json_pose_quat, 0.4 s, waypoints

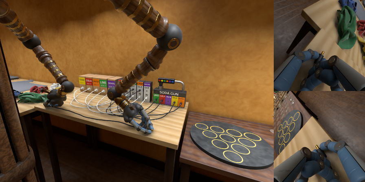R 401 -407 16, -4 -80 -60, 3 60 -80, 0, tips 0 24 142, 15 0 177, 0 -24 102, -15 1 178. L 406 416 16, -1 80 -60, -1 60 80, 0, tips 0 -22 143, 15 0 179, 0 25 102, -15 0 178. Base. Camera -224 -607 429, 87 39 -29, 41 -91 1
{"right": {"position": [0.401, -0.407, 0.016], "rotation": [0.009, -0.021, -0.895, 0.445], "gripper": 0.000, "thumb": [0.000, 0.024, 0.142], "index": [0.015, 0.000, 0.177], "middle": [0.000, -0.024, 0.102], "ring": [-0.015, 0.001, 0.178]}, "left": {"position": [0.406, 0.416, 0.016], "rotation": [0.003, 0.007, -0.894, -0.447], "gripper": 0.000, "thumb": [0.000, -0.022, 0.143], "index": [0.015, 0.000, 0.179], "middle": [0.000, 0.025, 0.102], "ring": [-0.015, 0.000, 0.178]}, "base": [0.000, 0.000, 0.000]}

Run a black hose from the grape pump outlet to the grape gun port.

{"right": {"position": [0.400, -0.402, 0.014], "rotation": [0.010, -0.021, -0.893, 0.450], "thumb": [0.000, 0.039, 0.116], "index": [-0.003, 0.001, 0.166], "middle": [0.000, -0.026, 0.111], "ring": [0.004, 0.000, 0.166]}, "left": {"position": [0.406, 0.414, 0.017], "rotation": [0.004, 0.006, -0.893, -0.451], "thumb": [0.000, -0.031, 0.131], "index": [-0.003, 0.000, 0.167], "middle": [0.000, 0.025, 0.111], "ring": [0.003, 0.000, 0.168]}}
